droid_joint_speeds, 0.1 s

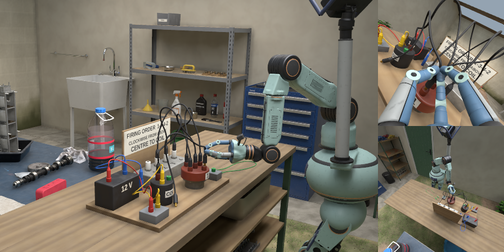R joints -58 51 122 24 -90 81, 392 474 1016, 83 56 4, 56 -83 6, 0, tips 0 -12 148, 6 2 149, -3 1 148. Torso joints 311. Base. Camera -285 1874 1491, 47 -85 -24, -87 -49 3

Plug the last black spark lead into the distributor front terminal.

[0.00, 0.00, 0.00, 0.00, 0.00, 0.00, 0.57, 0.000, 0.000, 0.000, 0.000, 0.000, 0.000, 0.000, 0.000, 0.000, 0.000, 0.000, 0.000, 0.00]
